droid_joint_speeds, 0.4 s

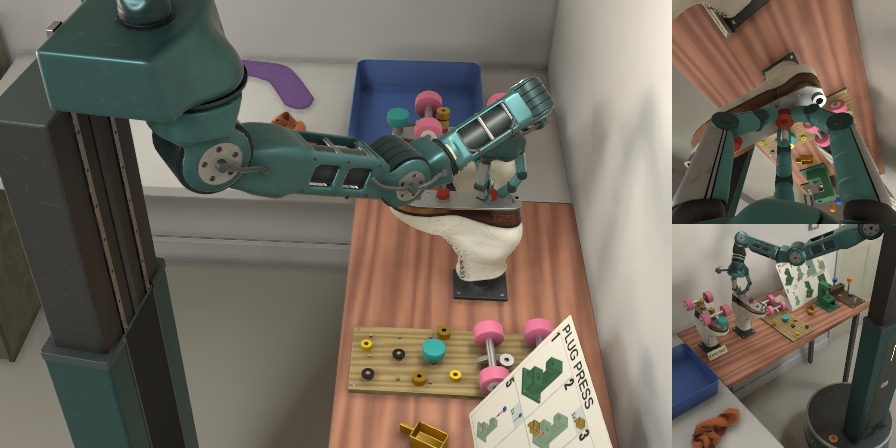R joints -43 56 50 40 -99 105, 446 441 249, 0 0 -100, 61 -79 0, 20, tips 0 -18 151, 16 9 152, -16 9 152. Torso joints 751. Base. Camera 466 -884 1261, -18 75 -64, 98 22 -2

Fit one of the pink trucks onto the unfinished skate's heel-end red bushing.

[0.00, 0.00, 0.01, 0.00, 0.00, 0.00, 0.78, 0.000, -0.018, 0.001, 0.005, 0.003, -0.001, -0.006, 0.003, -0.001, 0.000, 0.000, 0.000, 0.000]
